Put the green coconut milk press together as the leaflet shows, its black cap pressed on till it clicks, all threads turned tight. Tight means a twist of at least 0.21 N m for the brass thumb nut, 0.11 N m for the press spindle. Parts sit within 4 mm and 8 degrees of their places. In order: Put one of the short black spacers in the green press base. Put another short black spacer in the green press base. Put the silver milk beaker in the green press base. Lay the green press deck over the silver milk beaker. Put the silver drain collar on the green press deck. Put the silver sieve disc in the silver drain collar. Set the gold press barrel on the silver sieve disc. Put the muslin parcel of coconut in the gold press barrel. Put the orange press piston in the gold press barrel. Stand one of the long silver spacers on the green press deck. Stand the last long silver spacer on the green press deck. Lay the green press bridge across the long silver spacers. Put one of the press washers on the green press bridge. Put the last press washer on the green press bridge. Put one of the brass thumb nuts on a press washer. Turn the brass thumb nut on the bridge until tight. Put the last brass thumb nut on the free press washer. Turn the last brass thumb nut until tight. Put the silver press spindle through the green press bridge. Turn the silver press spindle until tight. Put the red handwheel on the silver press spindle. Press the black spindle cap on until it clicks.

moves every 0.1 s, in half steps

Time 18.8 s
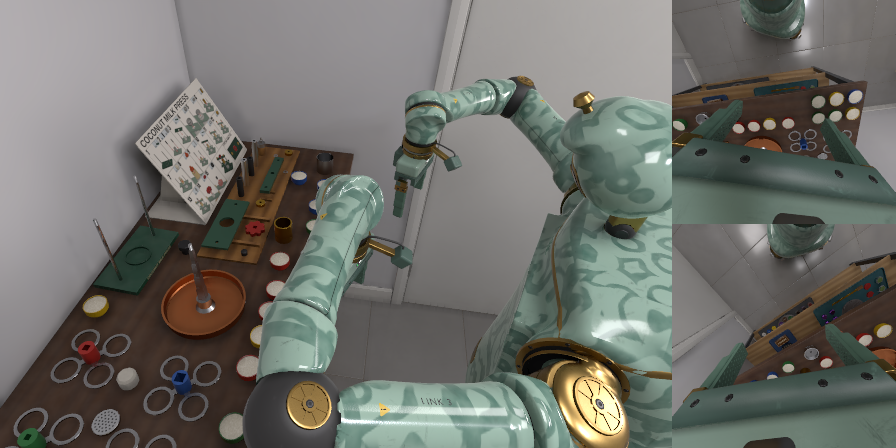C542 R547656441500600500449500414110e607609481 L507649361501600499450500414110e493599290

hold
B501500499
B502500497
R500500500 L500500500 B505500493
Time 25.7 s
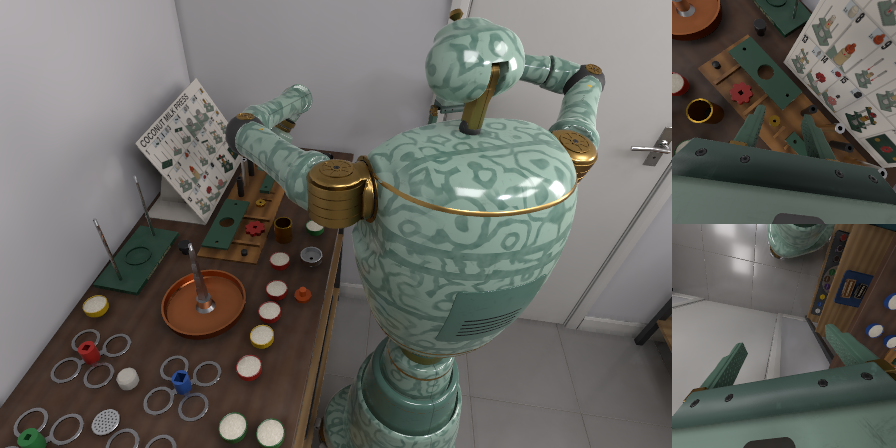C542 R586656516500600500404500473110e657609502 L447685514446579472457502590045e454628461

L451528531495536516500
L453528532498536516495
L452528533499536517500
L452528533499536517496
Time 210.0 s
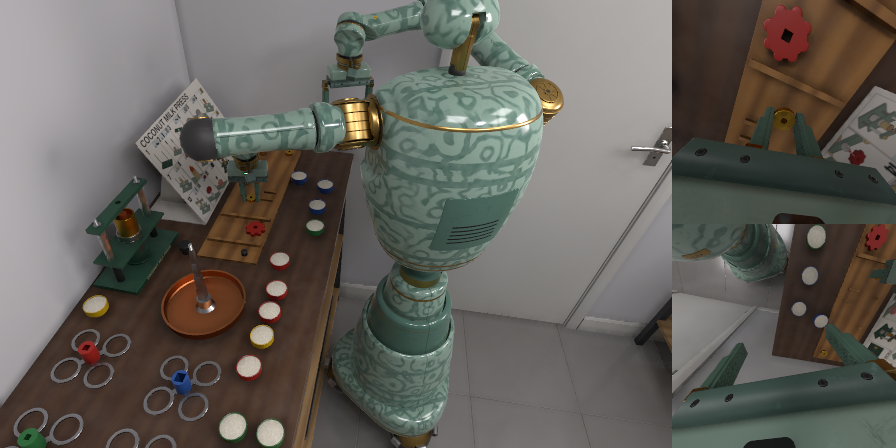C542 R513648532500600500403500474110e583586550 L443710504501600500400501495028e436621443

L438444440500484500500e523458434
L432444435500482500500e528462431
L429446432500480500500e530466438
L427448431500480500500e531468443
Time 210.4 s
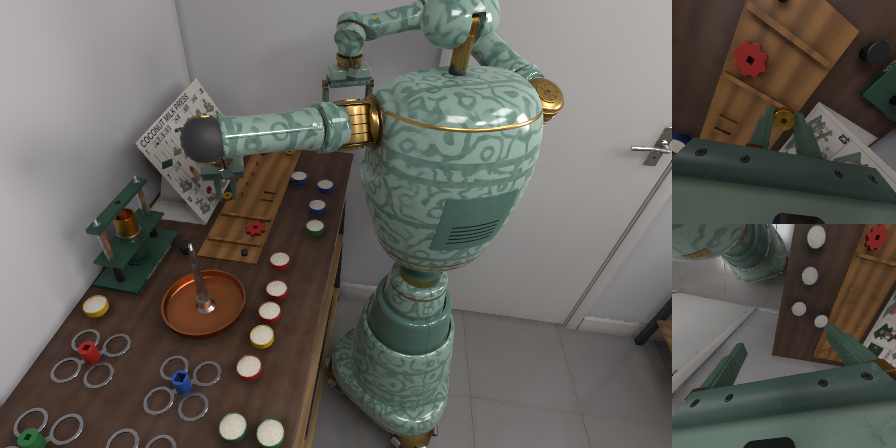C542 R513648532500600500403500474110e583586550 L428699490501600500402501481028e441612429

L429448432500480500500
L429446432499480502500
L429446432499480502500
L429448432498482499500
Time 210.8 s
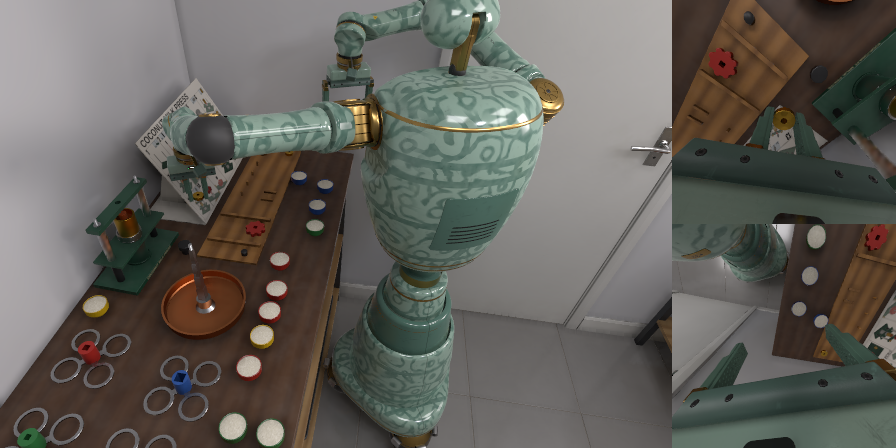C542 R513648532500600500403500474110e583586550 L412687476501600500405501467028e447606420

L429448432498482499500e516494479
L429448432499480502500
L429446432499480502500
L429446432499480502500
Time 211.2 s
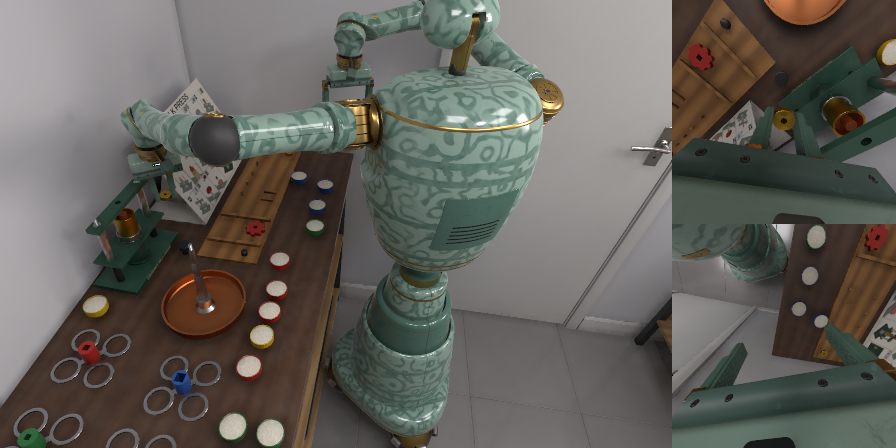C542 R513648532500600500403500474110e583586550 L397676462501600500411501454028e450604416

L427450431499480502500
L425454430499480502500
L427460431500480500500
L430466433499482502500
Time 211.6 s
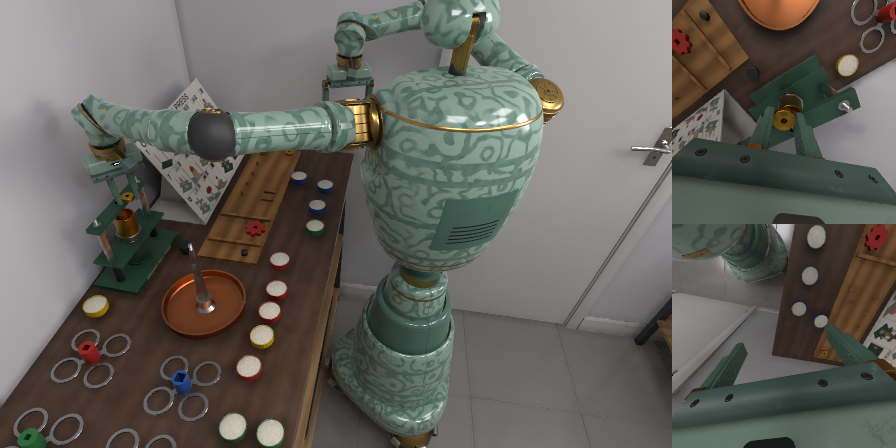C542 R513648532500600500403500474110e583586550 L381667447502600501419502442028e448604420

L437474444499484502500
L448480453499486502500
L463486466499490502500
L476492479499494502500
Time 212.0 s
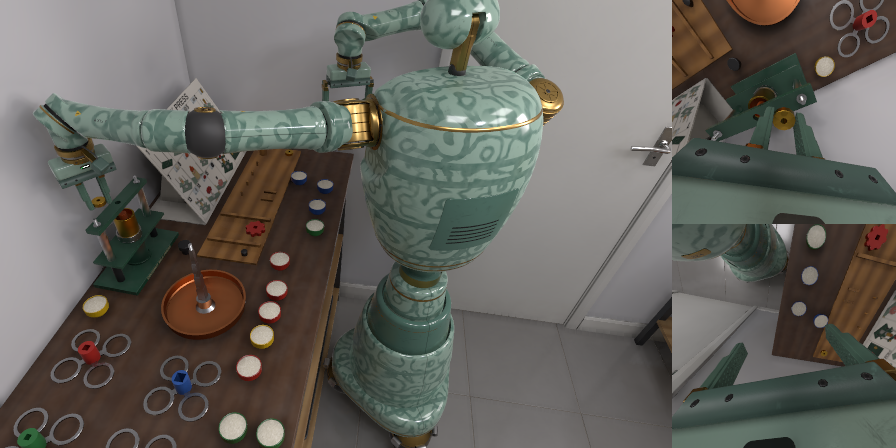C542 R513648532500600500403500474110e583586550 L372663438501600501424501435028e443607427

hold
L498498496499498502500
hold
hold
L502500501
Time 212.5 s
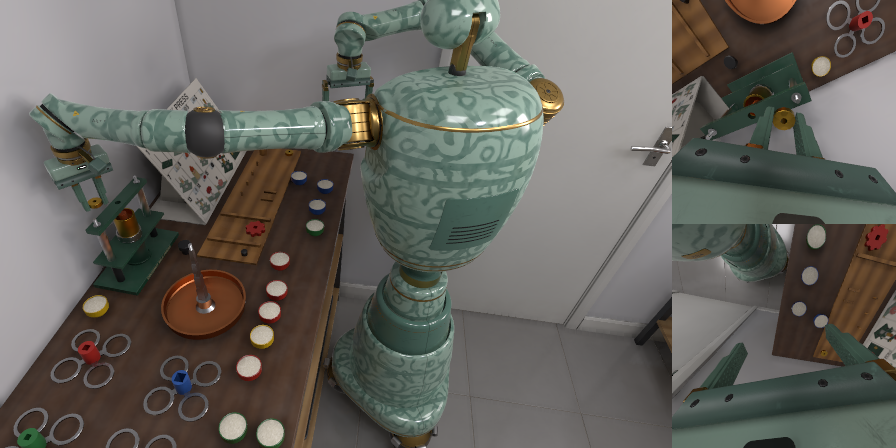C542 R513648532500600500403500474110e583586550 L370662437500600500425500434028e442608428

hold
hold
hold
L500498493
L501500483
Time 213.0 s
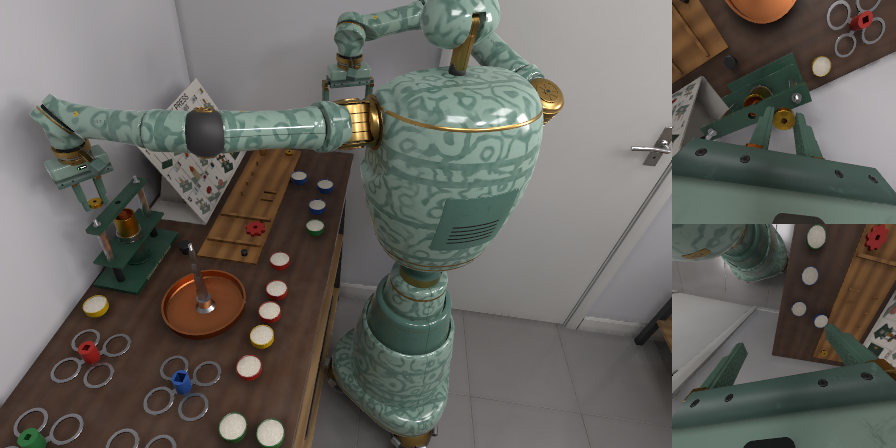C542 R513648532500600500403500474110e583586550 L370663437500600500425500434028e442608428

L501504476
L501504473498502499500
L499508479
L499510489
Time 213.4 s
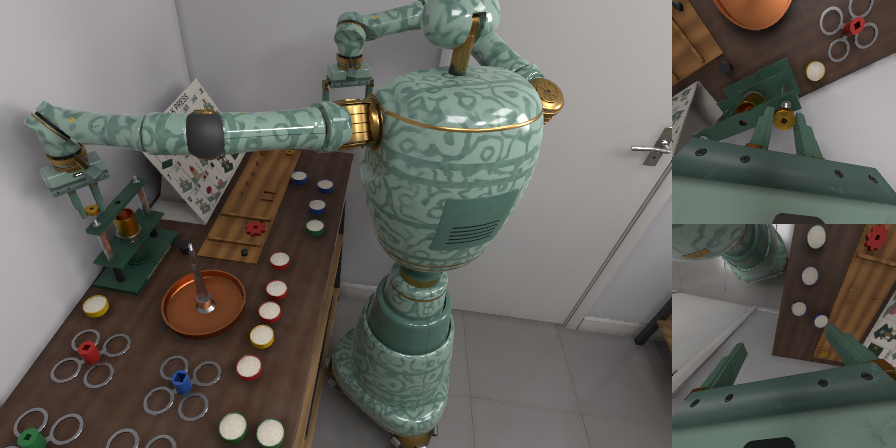C542 R513648532500600500403500474110e583586550 L370664432501600500424501434028e442609428

L501512496
L501512498
L503512500
L502512501
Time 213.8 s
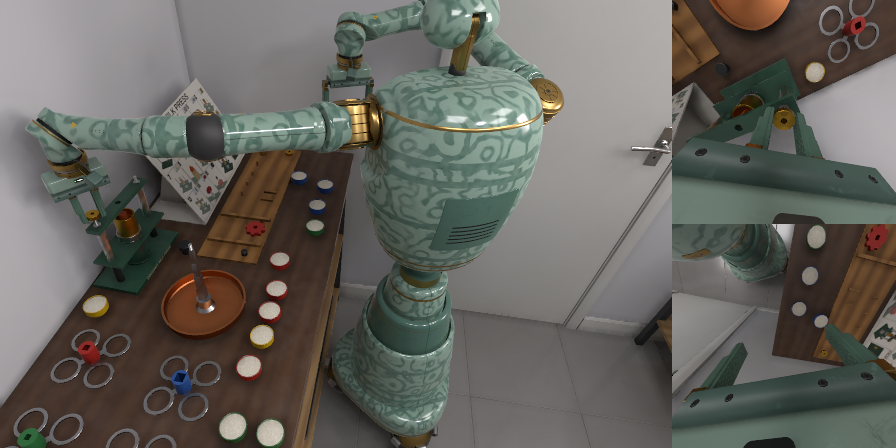C542 R513648532500600500403500474110e583586550 L370667431501600500424500435028e442609428

L500508500
L500504500
L503502500
L503500500
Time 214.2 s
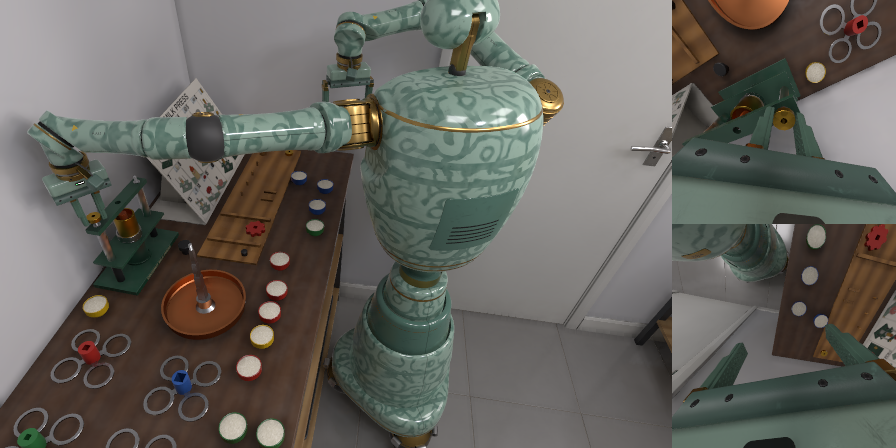C542 R513648532500600500403500474110e583586550 L370669431501600500424500434028e442610428

hold
hold
L500502500
L500506500
L502508501
